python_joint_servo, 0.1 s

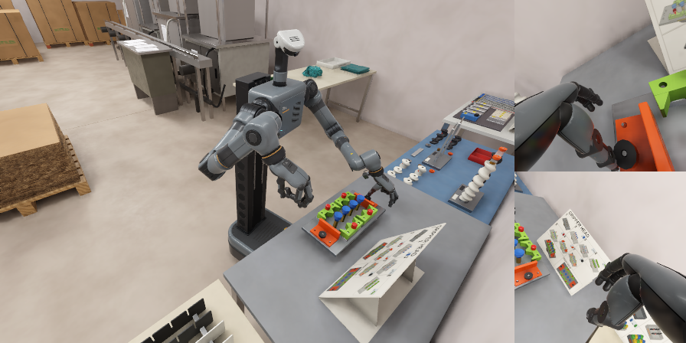R joints 3 66 40 114 79 -100 1, 449 -499 412, 1 1 -100, 99 17 1, 42, tips 17 18 123, 26 76 125, 6 76 125, -13 40 67. L joints 33 24 -46 89 8 -76 63, 631 83 85, 0 -2 -100, -99 -16 1, 87, tips 13 7 123, 28 -97 125, 6 -97 124, -13 -40 67. Torso joints 733. Base. Camera 680 -971 898, -48 63 -61, 78 62 2
right.servo_j([0.046, 1.150, 0.703, 1.986, 1.377, -1.742, 0.025])
right.gripper.move(0.042)
right.move_thumb(0.017, 0.018, 0.123)
right.move_index(0.026, 0.076, 0.125)
right.move_middle(0.006, 0.076, 0.125)
right.move_ring(-0.013, 0.040, 0.067)
left.servo_j([0.579, 0.413, -0.800, 1.562, 0.147, -1.327, 1.096])
left.gripper.move(0.087)
left.move_thumb(0.013, 0.007, 0.123)
left.move_index(0.028, -0.097, 0.125)
left.move_middle(0.006, -0.097, 0.124)
left.move_ring(-0.013, -0.040, 0.067)
torso.move(0.733)
base.move(0.000, 0.000, 0.000)

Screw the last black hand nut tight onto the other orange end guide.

right.servo_j([0.044, 1.148, 0.707, 1.983, 1.377, -1.743, 0.020])
left.servo_j([0.618, 0.377, -0.807, 1.497, 0.143, -1.313, 1.108])
left.gripper.move(0.077)
left.move_thumb(0.022, -0.004, 0.126)
left.move_index(0.028, -0.098, 0.125)
left.move_ring(-0.013, -0.040, 0.066)
